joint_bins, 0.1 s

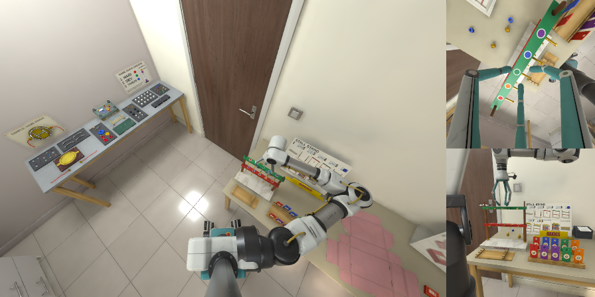R joints 82 69 -80 132 87 -93 -82, 451 -290 292, 4 0 -100, -81 59 -3, 46, tips 0 -30 200, 25 15 199, -25 15 199. Torso joints 469. Base. Camera 46 -12 1200, 53 -1 -85, -3 -100 -1

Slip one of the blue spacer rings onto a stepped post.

127 131 128 123 128 128 117 55 128 128 128 129 128 128 127 128 128 128 128 128 128
